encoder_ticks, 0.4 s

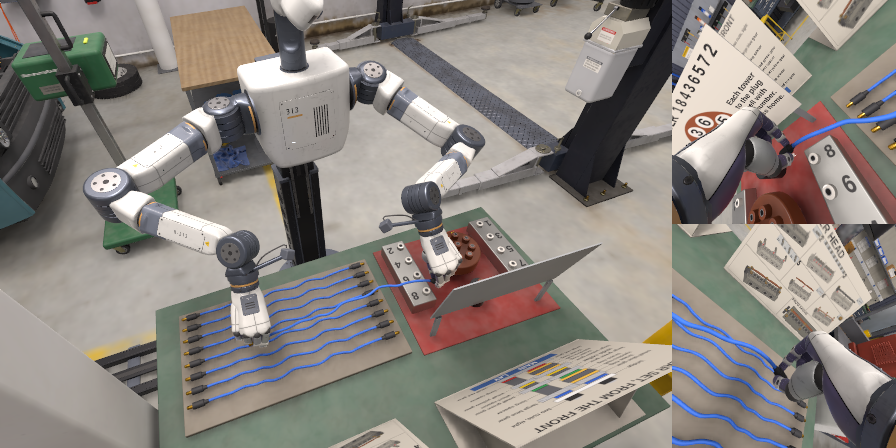R joints 86 62 -96 108 49 -66 59, 585 -321 130, -1 -14 -99, 100 -8 1, 2, tips 16 35 124, 16 60 125, 6 45 63, -10 43 56, -22 42 51. L joints 66 32 -69 98 36 -83 51, 625 128 128, 2 14 -99, -100 10 -1, 2, tips 13 -35 124, 16 -59 125, 6 -46 62, -11 -43 56, -22 -42 51. Torso joints 789. Base. Camera 1010 -290 902, -63 26 -73, 41 91 -4
3024,2750,957,3272,2603,1299,2719,2,16,35,124,16,60,125,6,45,63,-10,43,56,-22,42,51,2797,2413,1265,3161,2460,1101,2627,2,13,-35,124,16,-59,125,6,-46,62,-11,-43,56,-22,-42,51,789,0,0,2048

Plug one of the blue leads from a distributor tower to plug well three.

3015,2733,996,3346,2659,1361,2866,0,18,58,115,20,37,116,6,45,63,-11,43,56,-22,42,51,2725,2594,1393,3230,2648,1250,2582,0,20,-60,113,20,-35,114,6,-46,62,-11,-43,56,-22,-42,51,789,0,0,2048
